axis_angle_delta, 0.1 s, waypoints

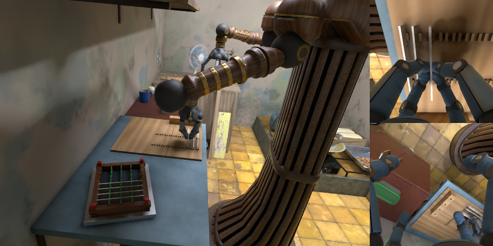R 372 -413 297, 0 0 -100, 0 100 0, 157, tips 0 -89 179, 89 0 179, 0 88 179, -88 0 179. L 443 42 58, 0 0 -100, 58 81 0, 6, tips 0 13 178, 13 -1 178, 1 -13 178, -13 1 177. Base. Camera 262 1150 665, 17 -89 -43, -97 -22 8

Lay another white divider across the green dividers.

right position: 0.0 0.1 0.0; rotation: -0.40 -0.91 -0.12 0.1; gripper: 15.8; thumb: 0.0 0.0 0.0; index: 0.0 0.0 0.0; middle: 0.0 0.0 0.0; ring: 0.0 0.0 0.0
left position: 0.8 1.9 3.3; rotation: 0.02 0.01 1.00 4.5; gripper: 0.0; thumb: 0.0 -0.7 -0.4; index: -1.1 0.1 -0.6; middle: -0.1 1.1 -0.6; ring: 0.9 -0.1 -0.6
base: 0.0 0.0 0.0
